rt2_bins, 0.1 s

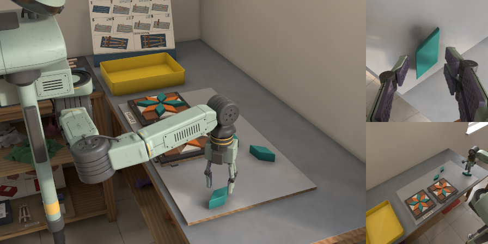R 579 -337 79, 0 0 -100, 77 -64 0, 52. Base. Camera 108 -1287 886, 31 81 -49, 93 -36 -1

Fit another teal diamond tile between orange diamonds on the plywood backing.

0 129 128 125 128 128 128 144 128 128 128
